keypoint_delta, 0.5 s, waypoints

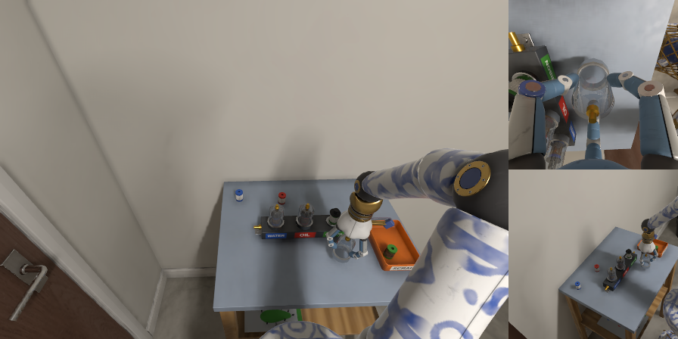R 278 663 413, -1 100 -1, -55 -1 -84, 44, tips 0 -30 146, 25 15 146, -26 16 146. Base. Camera 749, 0 65 76, 100 0 0

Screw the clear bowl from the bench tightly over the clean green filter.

R499404571480499492518500506t500526488i470483482m532481481 B500500500
